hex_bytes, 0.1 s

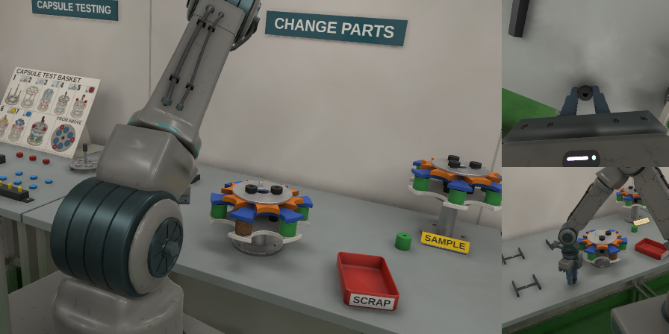R -165 453 900, -1 100 0, 99 1 16, 26. Base. Camera 476, 3 30 95, 100 -8 0

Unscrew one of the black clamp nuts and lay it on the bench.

8017FF815800800800FFF800800800
